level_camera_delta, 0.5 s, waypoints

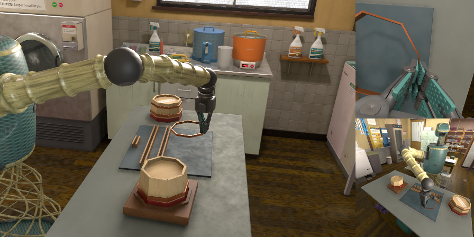R 146 641 1357, 4 100 1, 94 -4 -35, 2. Camera 724, 2 40 91, 100 -4 0

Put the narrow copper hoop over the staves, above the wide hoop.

R475420379506495472498
